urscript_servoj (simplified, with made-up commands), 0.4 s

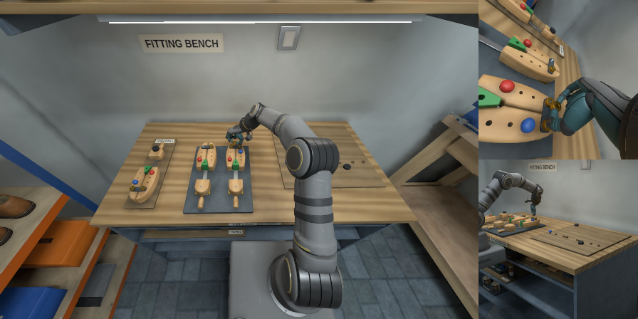R joints 3 42 19 72 23 47 -67, 585 182 79, 0 0 -100, 45 90 0, 6, tips 14 25 90, 15 50 92, 5 38 53. Torso joints 474. Base. Head 0 49. Camera 18 160 623, 65 0 -76, 0 -100 0
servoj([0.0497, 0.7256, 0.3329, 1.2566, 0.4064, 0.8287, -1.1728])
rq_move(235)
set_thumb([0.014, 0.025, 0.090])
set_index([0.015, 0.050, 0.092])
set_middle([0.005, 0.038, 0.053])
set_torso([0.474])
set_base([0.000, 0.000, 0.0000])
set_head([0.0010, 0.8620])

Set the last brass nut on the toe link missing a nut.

servoj([0.0517, 0.7248, 0.3337, 1.2577, 0.4075, 0.8290, -1.1745])
rq_move(255)
set_thumb([0.015, 0.029, 0.089])
set_index([0.016, 0.046, 0.090])
set_base([0.001, 0.099, -0.0001])
